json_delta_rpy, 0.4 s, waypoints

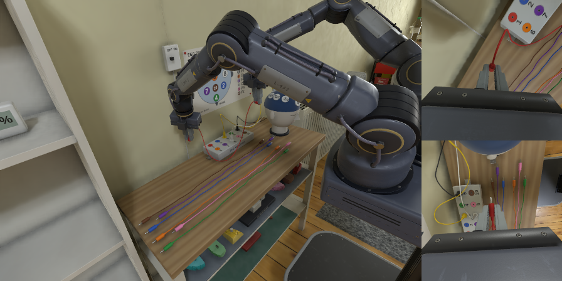R 545 -53 234, 0 -12 -99, -100 -1 0, 11. L 648 273 158, 22 -16 -96, -87 -48 -12, 11. Base. Camera -1 703 577, 66 -56 -50, -68 -73 -9

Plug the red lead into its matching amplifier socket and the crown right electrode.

{"right": {"position": {"x": -14.1, "y": -49.8, "z": 38.2}, "rotation": {"roll": 11.3, "pitch": 0.3, "yaw": -0.2}, "grip": 0.00}, "left": {"position": {"x": 20.0, "y": -76.1, "z": -24.0}, "rotation": {"roll": -16.5, "pitch": -5.3, "yaw": 6.5}, "grip": 0.00}}
